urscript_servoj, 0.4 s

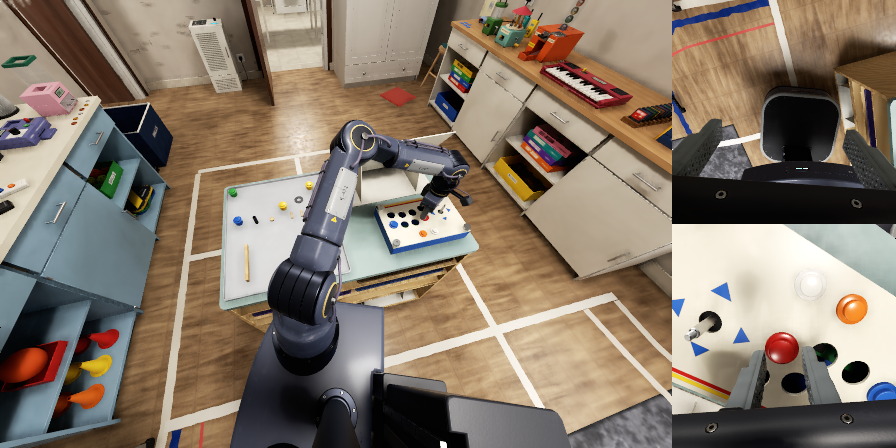R joints 105 52 -55 71 61 70 52, -292 -599 85, 0 0 -100, 58 82 0, 32. L joints -23 17 2 86 -19 86 28, 424 131 377, 0 0 -100, 0 -100 0, 110. Torso joints 473. Base. Head -83 57. Camera -22 -72 754, 7 -55 -83, -99 -12 0
servoj([1.8360, 0.9015, -0.9631, 1.2382, 1.0667, 1.2285, 0.9033]) # right
rq_move(181) # right
servoj([-0.4029, 0.2897, 0.0325, 1.5071, -0.3257, 1.5025, 0.4832]) # left
rq_move(0) # left
set_torso([0.473])
set_base([0.000, 0.000, 0.0000])
set_head([-1.4511, 0.9863])

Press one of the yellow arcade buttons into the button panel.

servoj([1.6364, 0.7506, -1.0149, 1.5012, 1.0118, 1.1373, 0.8894]) # right
rq_move(151) # right
set_base([0.000, 0.000, -0.0001])
set_head([-1.4488, 0.9864])
